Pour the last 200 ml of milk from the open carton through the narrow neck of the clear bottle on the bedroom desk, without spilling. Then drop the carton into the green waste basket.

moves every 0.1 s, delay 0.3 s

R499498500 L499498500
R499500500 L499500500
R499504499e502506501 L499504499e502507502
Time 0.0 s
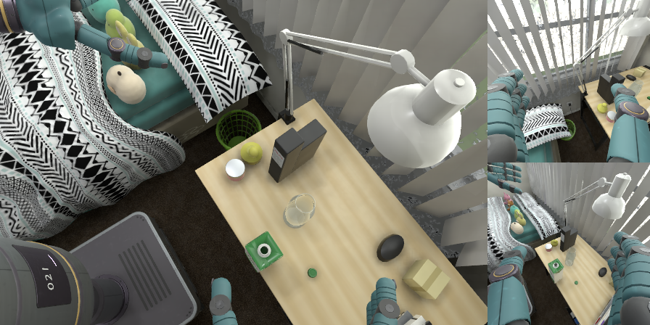C570 R520633241512544589599489493201t500381732i537616735m500616735r463616735e446503161 L448642386592529526524509403202t500620732i537383734m500383734r463383734e334510353

R499509499e502512500 L499510499e501513501
R498515499e501519500 L499516499e501519501
R498519500e502522501 L498519500e502523502
R499524500e505525501 L498524500e503526505
R499525500e506526501 L499525500e504527506
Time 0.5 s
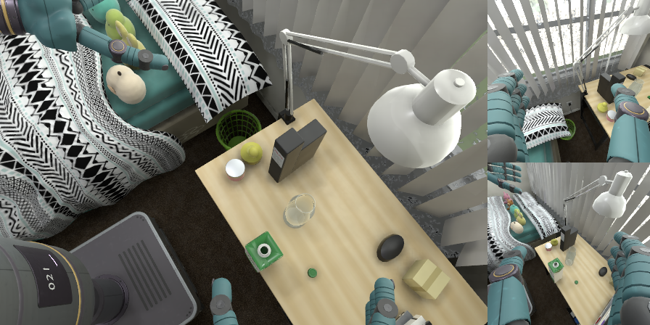C570 R520636241512544589599489493201t500381732i537616735m500616735r463616735e447505161 L448644386592529526524509403202t500620732i537383734m500383734r463383734e335512353

R499524499e505525501 L500524500e504527505
R499522499e503524501 L499521500e502524502
R498520499e502523501 L498520499e501523501
R498519500e501522500 L498518499e500522500
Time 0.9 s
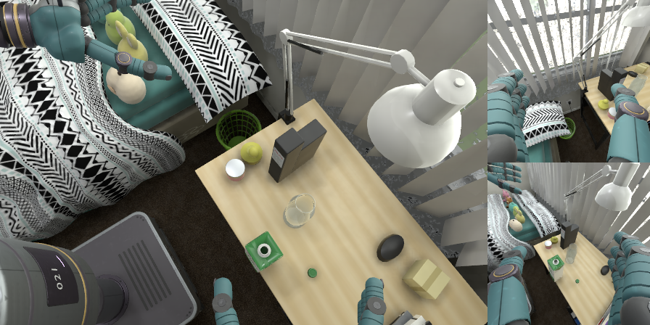C570 R520645241512544589599489493201t500381732i537616735m500616735r463616735e448514161 L448654386592529526524509403202t500620732i537383734m500383734r463383734e335522354

R499520500e502522500 L499519499e501522501
R499519500e502522501 L499519500e501522501
R499519499e501522501 L499519500e502522501
R499519500e501522501 L499519500e502522501
